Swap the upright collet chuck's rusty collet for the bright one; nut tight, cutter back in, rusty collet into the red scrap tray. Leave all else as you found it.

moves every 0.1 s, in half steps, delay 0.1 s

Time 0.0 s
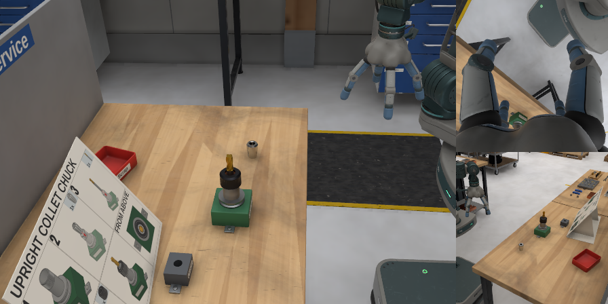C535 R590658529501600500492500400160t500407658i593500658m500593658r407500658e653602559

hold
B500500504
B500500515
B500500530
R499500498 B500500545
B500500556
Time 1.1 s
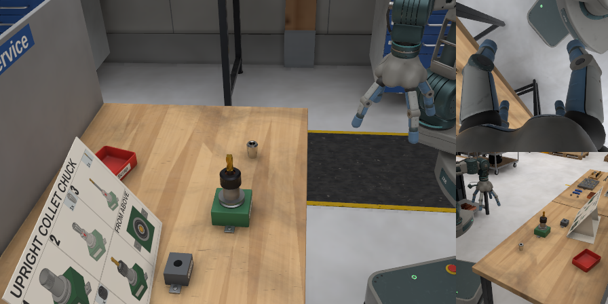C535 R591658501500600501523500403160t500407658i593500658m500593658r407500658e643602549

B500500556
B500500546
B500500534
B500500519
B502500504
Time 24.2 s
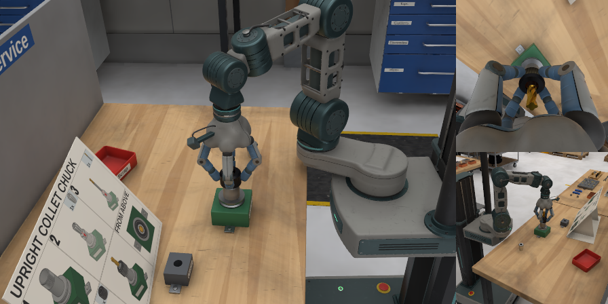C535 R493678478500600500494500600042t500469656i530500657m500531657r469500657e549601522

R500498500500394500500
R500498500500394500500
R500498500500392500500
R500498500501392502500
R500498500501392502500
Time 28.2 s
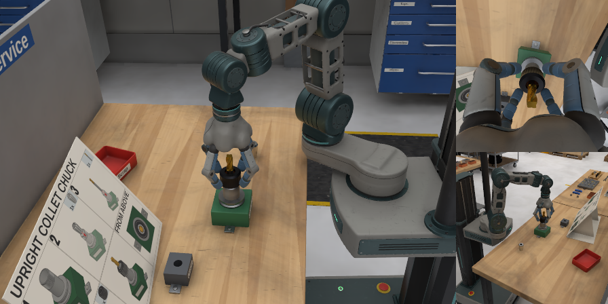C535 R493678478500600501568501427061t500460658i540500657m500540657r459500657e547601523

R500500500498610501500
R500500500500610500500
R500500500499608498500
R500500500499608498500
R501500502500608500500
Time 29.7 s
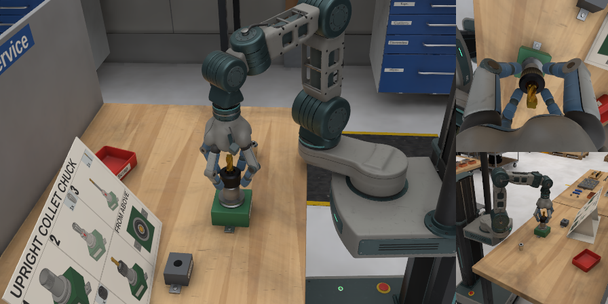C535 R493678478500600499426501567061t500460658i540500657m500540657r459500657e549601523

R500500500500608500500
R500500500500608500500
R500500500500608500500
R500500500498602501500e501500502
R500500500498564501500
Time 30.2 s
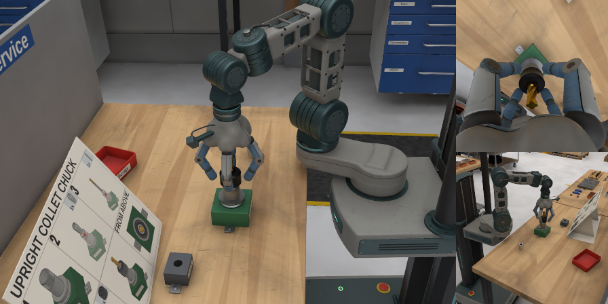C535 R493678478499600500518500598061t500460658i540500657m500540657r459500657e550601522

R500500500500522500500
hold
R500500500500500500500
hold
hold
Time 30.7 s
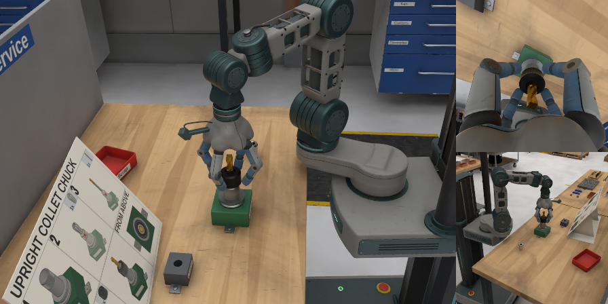C535 R493678478499600500545500589061t500460658i540500657m500540657r459500657e549601522

Rt500505500i495500500m500496500r505500500
hold
Rt500505500m500496500r505500500
Rt500505500i495500500m500496500r505500500
Rt500505500i495500500m500496500r505500500
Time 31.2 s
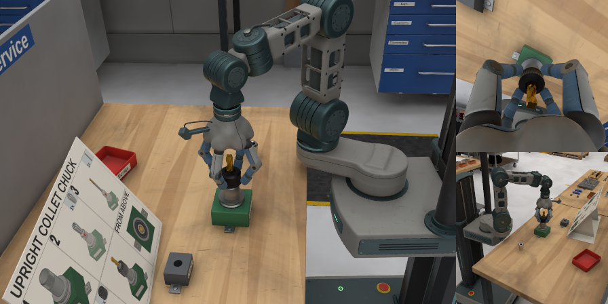C535 R493678478499600500545500589053t500465658i536500657m500537657r464500657e549601522

Rt500505500m500496500r505500500
Rt500500499i495500500m500496500r501500500
Rt500502499i499500499m500499500r502500499
Rt500512496i484500494m500485495r517500494
Rt500522491i470500485m500471486r531500485
R500498500500492500500t500528486i461500477m500462478r540500477
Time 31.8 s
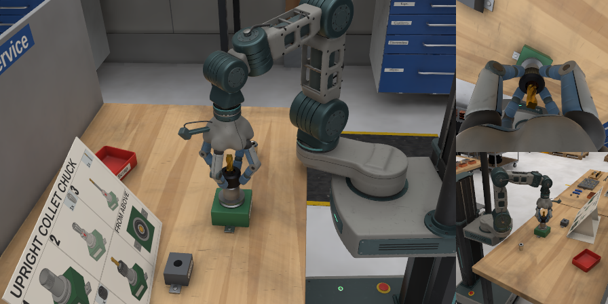C535 R493678478499600500545500589045t500469657i531500657m500532657r468500657e549601522

R500498500500456500500
R500496500500416500500i462500478
R500496500500396500500t500526487
R500496500500392500500
R500496500500392500500
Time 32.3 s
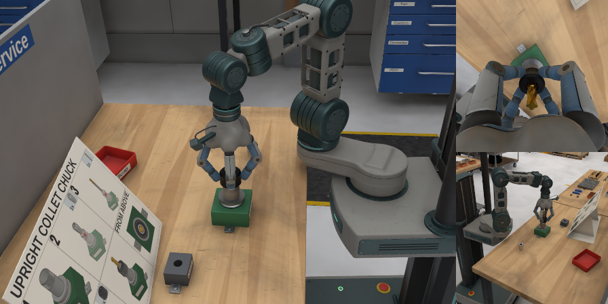C535 R493678477500600500484500599042t500470657i530500657m500531657r469500657e549601522

R500496500501392502500
R500496500501394502500
R500496500500394500500
R500496500500392500500
R500496500500392500500
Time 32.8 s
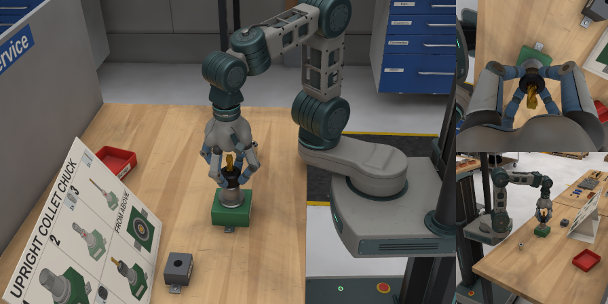C535 R493678477500600499408501540042t500470657i530500657m500531657r469500657e548601523

R500496500501392502500
R500496500501392502500
R500496500501394502500
R500496500502394499500
R500496500500392500500
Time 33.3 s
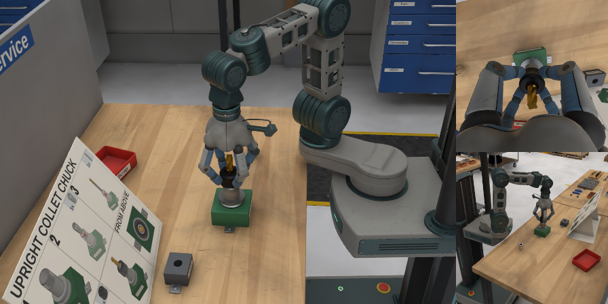C535 R493678478501600500417500445042t500470657i530500657m500531657r469500657e548601523

R500496500501392502500
R500496500501392502500
R499496498501392502500
R500496500501394502500
R500496500501394502500
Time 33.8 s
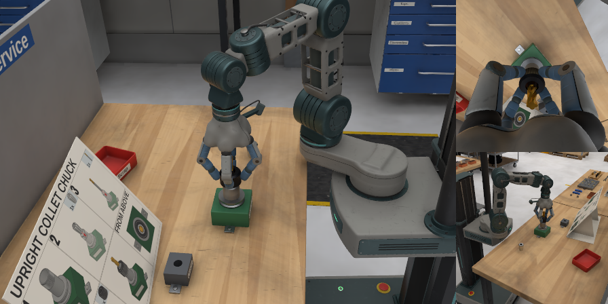C535 R493678478501600500502500400042t500470657i530500657m500531657r469500657e548601523

R500496500500392500500
R500496500500392500500
R500496500501392502500
R500494500501392502500
R500492500501392502500
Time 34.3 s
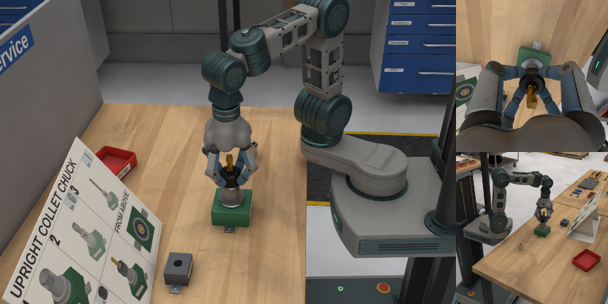C535 R493678478500600501585500448042t500470657i530500657m500531657r469500657e548601523

R500492500500394500500
R500492500498394501500
R500490500498400501500
R502490499501436502500
hold
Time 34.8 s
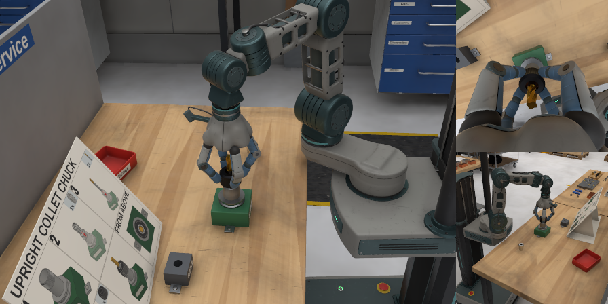C535 R493678478500600500593500538042t500470657i530500657m500531657r468500657e548601524

hold
R501490502498500501500
hold
hold
R500492500500504500500t500520491i471500485m500471485r530500485
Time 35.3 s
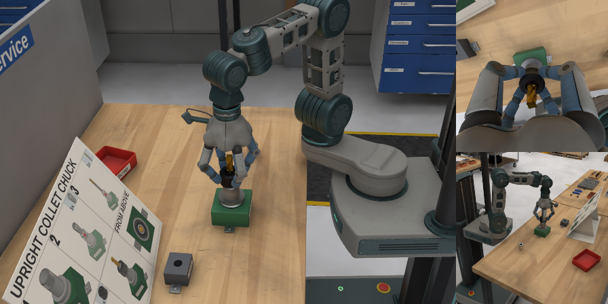C535 R493678478499600500591500542043t500470657i530500657m500531657r468500657e548601524

R502492499500508500500t500507498i490500496m500490496r511500496
R502494499500510500500t500499500i501500500m500501500r499500500
R500496500500514500500t500497500i503500500m500503500r497500500
R500498500500534500500t500495500i504500500m500505500r495500500
R502500499500558500500t500492500i507500500m500507500r493500500
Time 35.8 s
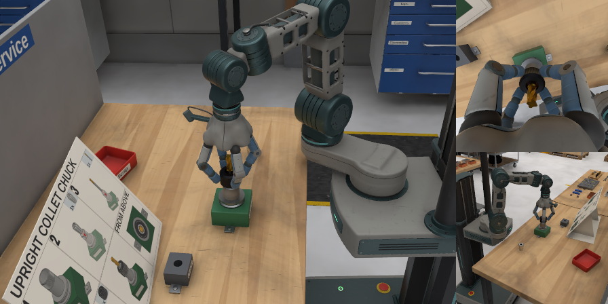C535 R493677478499600500595500532048t500467657i533500657m500535657r466500657e548601524

R502502499500582500500i507500500m500507500
R501500502499600498500t500496500i505500500m500503500r497500500
R501500502499606498500i502500500
R500502500500608500500e495502504
R500502500500610500500
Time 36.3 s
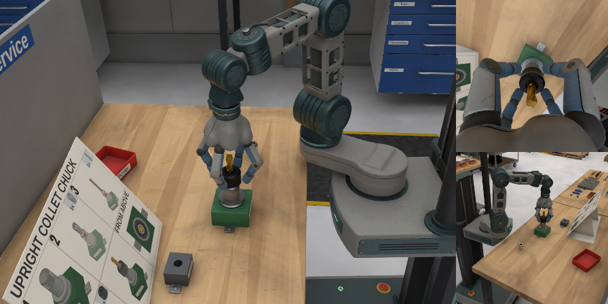C535 R493677478500600501587500451061t500460657i540500657m500540657r460500658e548601523

R501500502497610499500
R499500498497608499500
R499500498500608500500
R501500502500608500500
R500500500499608498500
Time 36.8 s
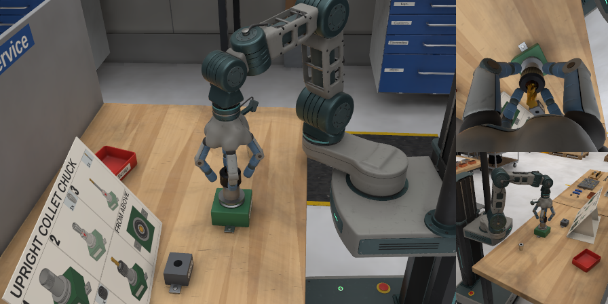C535 R493677478500600501503501400061t500460657i540500657m500540657r460500658e547601524

R500500500497610499500
R500498500498610501500
R500498500500608500500
R500500500499608498500
R500500500499608498500
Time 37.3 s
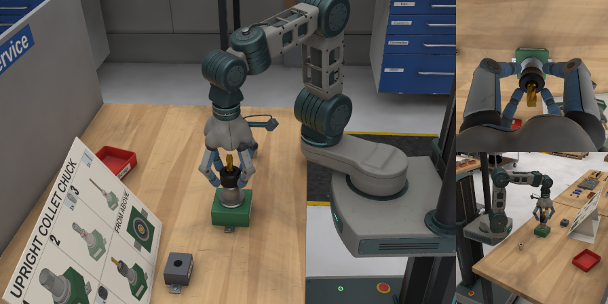C535 R493677477500600500417500444061t500460657i540500657m500540657r460500658e548601523

R501500502498608501500
R500500500498610501500
R500500500499610498500
R500500500499608498500
R500500500500608500500
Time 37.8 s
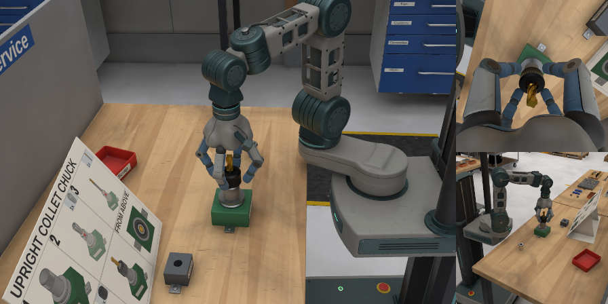C535 R493677478500600500409501542061t500460657i540500657m500540657r460500658e548601523

R501500502500608500500
R500500500498608501500
R500500500498610501500e501502504
R500498500500610500500
R501498502500608500500
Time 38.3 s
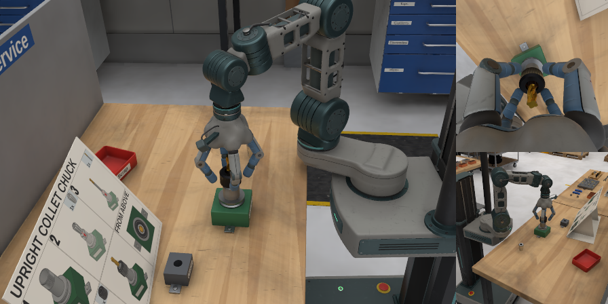C535 R493677478499600500488500599061t500460657i540500657m500540657r460500658e549601523

R499500498500600500500
R500500500500564500500
R501500502
hold
hold
